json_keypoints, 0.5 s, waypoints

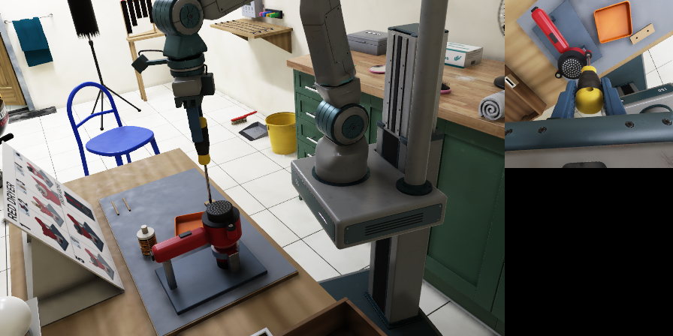R 456 180 328, 0 -1 -100, -24 -97 1, 32. Base. Camera 514 949 647, -18 -86 -48, -96 25 -9
{"arm": {"points": [456.7, 180.8, 447.8, 462.7, 205.0, 327.6, 450.1, 154.4, 328.1]}, "base": [0.0, 0.0, 0.000]}

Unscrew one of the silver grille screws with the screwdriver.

{"arm": {"points": [455.2, 181.5, 454.3, 466.6, 197.6, 334.0, 443.8, 161.4, 334.6]}}
